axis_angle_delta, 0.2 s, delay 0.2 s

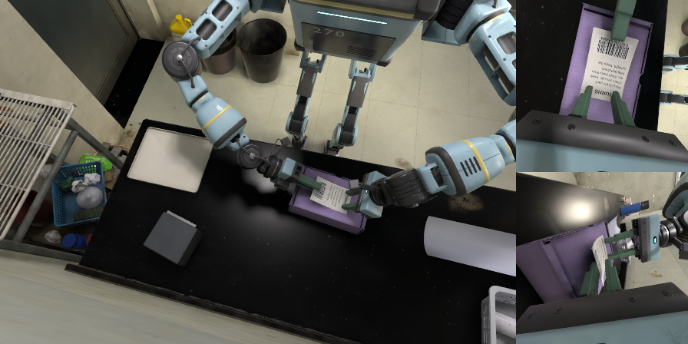R 526 21 96, 6 94 -34, 3 34 94, 13. L 535 122 84, -2 -43 -90, -100 7 -1, 35. Base. Camera 845 -9 941, -35 -16 -92, -28 96 -5

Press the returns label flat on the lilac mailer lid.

right position: -0.1 -4.9 1.3
left position: 0.0 -0.8 0.2; rotation: 0.30 0.91 -0.28 0.4; gripper: 3.5
base: 0.0 0.0 0.0
